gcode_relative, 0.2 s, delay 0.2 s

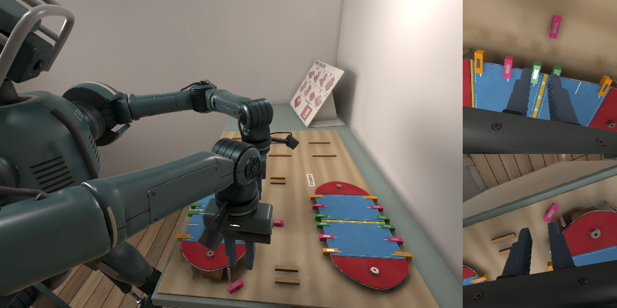R 497 -105 103, 0 0 -100, -100 9 0, 22. L 514 111 103, 0 -1 -100, 0 -100 1, 22. Base. Camera 553 -434 494, -16 88 -45, 99 15 -7

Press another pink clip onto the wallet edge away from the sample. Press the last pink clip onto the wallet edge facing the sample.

T1 G91 G1 X-4.8 Y-2.3 Z0.2 A-0.1 B-0.2 C20.8 S21.7
T2 G91 G1 X5.5 Y-1.1 Z-0.3 A0.3 B0.0 C-0.5 S21.7
